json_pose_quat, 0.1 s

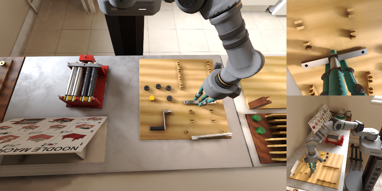R 551 375 27, 0 -1 -100, 49 -87 1, 25. Base. Camera 764 80 632, -37 3 -93, 3 100 2
{"arm": {"position": [0.551, 0.375, 0.027], "rotation": [0.003, 0.968, 0.251, 0.000], "gripper": 0.025}, "base": [0.000, 0.000, 0.000]}

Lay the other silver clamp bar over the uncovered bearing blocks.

{"arm": {"position": [0.551, 0.370, 0.048], "rotation": [0.003, 0.972, 0.234, 0.000], "gripper": 0.016}}
